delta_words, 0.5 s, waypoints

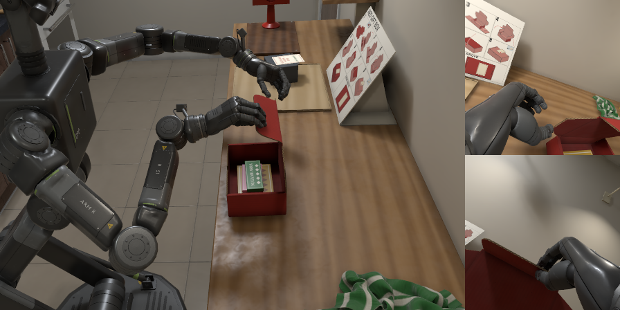R 31 637 1038, 85 49 18, 50 -87 1, 0, tips 15 43 124, 20 55 125, 4 56 125, -13 55 123, -28 56 109. L 92 700 1292, 12 47 -88, -98 -7 -17, 30, tips 15 -25 124, 21 -69 125, 4 -70 125, -13 -70 121, -27 -72 109. Base. Camera 1746, -3 58 81, 100 5 0

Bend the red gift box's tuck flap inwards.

R right 7 down 44 tipright 20t502516494i500490496m500494498r501494498l500499499 L right 1 tipaway 0 open 1t500500500i501499500m500500500r500500500l500500500 B500500500
